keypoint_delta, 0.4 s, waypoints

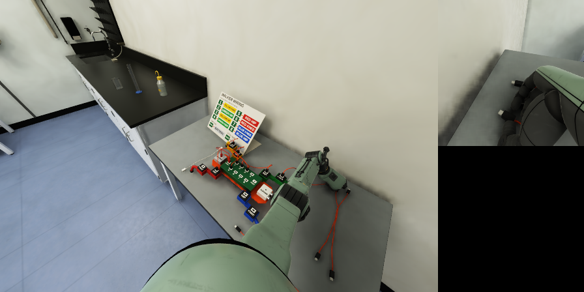R 642 732 466, 36 87 34, 64 3 -77, 12, tips 22 35 129, 23 78 131, 8 52 90, -13 48 79. Base. Head 0 44. Camera 736, 0 69 72, 100 0 0

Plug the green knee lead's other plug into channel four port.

R500508500498499504504499497t500500500i500500500m500500500r500500499 B500500500
